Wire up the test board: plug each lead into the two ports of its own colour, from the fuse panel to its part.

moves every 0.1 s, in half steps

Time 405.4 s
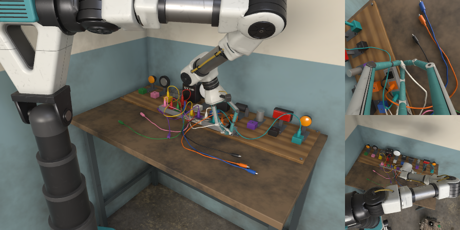C527 R555636480537593499407537501007t500489697i508505698m492505698e549516409

hold
hold
R506498487501514503500t500516494i477486489m522487489
R516500474503530503500t500513496i481488491m519489492
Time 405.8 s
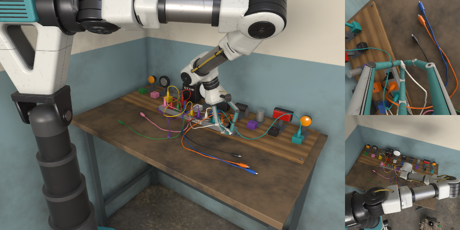C527 R555636479536593498407536504007t500489697i508505698m492505698e549516409

R522504468502542505500t500511497i484490493m516490493
R525506467502548505500t500509497i486491494m514492494
R521510472502548505500t500509497i488492495m513493495
R519514476502550505500t500508497i489493495m512494495
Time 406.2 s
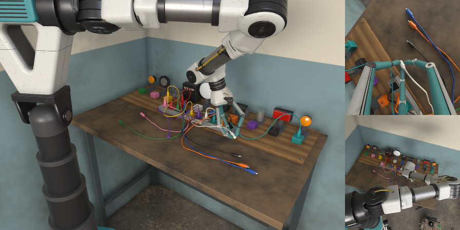C527 R559638474532594491410533528008t500488698i508505698m491505698e549515407

R515516480502550505500t500508498m511494496
R513520484502548505500t500507498i490494496m510494496
R513526486502544505500
R512532488502536505500m510495496
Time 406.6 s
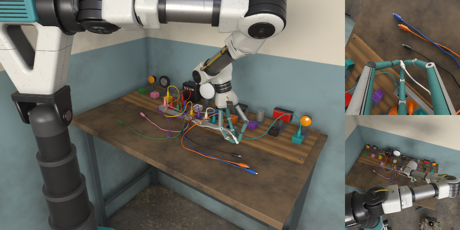C527 R561641471526595484419530550009t500487698i508505698m491504698e549516409

R512536488501524503500i491495496
R511536490t500507498m509495496
R508526492
hold
